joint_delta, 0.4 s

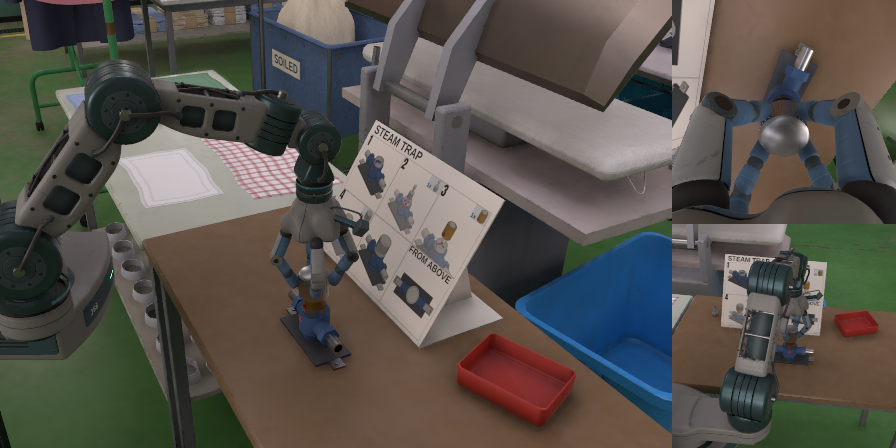R joints 62 -80 32 83 1 66 -168, 561 -10 130, 0 0 -100, -100 -9 0, 47, tips 0 -32 156, 32 0 157, 0 34 157, -34 0 157. Torso joints 560. Base. Camera 565 -1011 799, 3 87 -49, 100 -2 2

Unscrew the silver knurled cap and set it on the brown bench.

R540502440541502517634485t500525488i464500480m500462479r536500481 B500500500
